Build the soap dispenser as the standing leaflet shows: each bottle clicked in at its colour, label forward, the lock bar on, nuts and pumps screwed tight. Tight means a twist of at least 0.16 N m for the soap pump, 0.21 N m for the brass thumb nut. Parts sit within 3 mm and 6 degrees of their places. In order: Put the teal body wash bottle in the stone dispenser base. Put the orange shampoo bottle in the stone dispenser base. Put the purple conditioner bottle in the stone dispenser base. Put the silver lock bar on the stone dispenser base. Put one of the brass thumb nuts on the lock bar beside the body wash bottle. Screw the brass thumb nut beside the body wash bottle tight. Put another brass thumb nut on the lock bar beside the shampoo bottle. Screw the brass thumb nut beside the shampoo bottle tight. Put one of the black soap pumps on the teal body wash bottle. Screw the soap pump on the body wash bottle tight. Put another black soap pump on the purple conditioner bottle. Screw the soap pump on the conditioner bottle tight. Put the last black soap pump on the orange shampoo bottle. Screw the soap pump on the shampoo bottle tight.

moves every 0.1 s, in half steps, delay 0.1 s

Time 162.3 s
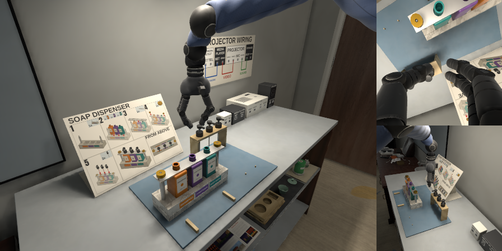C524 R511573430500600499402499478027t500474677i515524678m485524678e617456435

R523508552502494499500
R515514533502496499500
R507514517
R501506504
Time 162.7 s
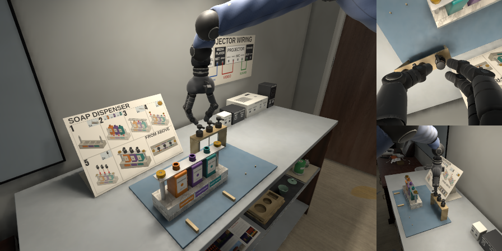C524 R516576441500600499403500474027t500474677i515524678m485524678e623458439

hold
hold
hold
hold
hold
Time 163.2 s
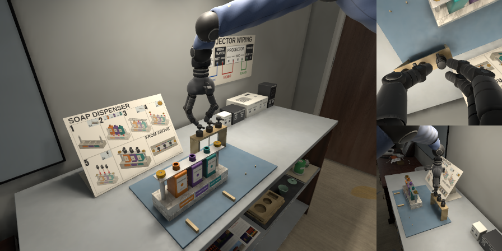C524 R516576441500600500403500474027t500474677i515524678m485524678e623458440

R498500494
hold
R499498496
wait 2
R499506496
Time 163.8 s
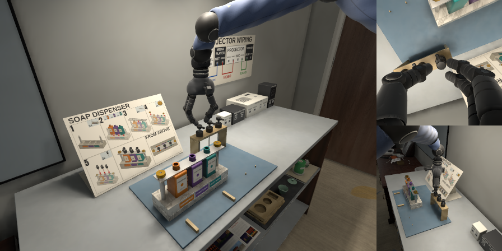C524 R516577441500600500403500474027t500474677i515524678m485524678e623458439

R499514496500502500500
R499518496
R499516496
R499514496
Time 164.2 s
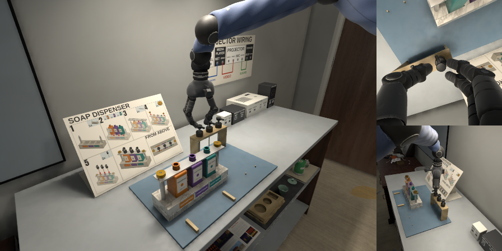C524 R515579441500600500403500475027t500474677i515524678m485524678e622460440

R499510496
R499506498
R499502498
hold
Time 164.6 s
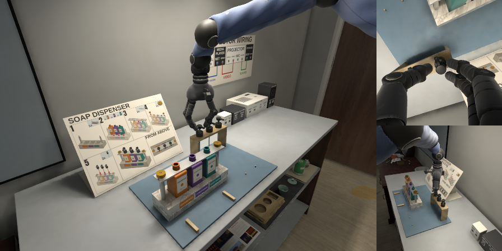C524 R515582441500600500403500475027t500474677i515524678m485524678e622462441

Rt500505500i500495500m500496500
Rm500495500
Rt500505500i500495500
Rt500505500i500494500m500495500
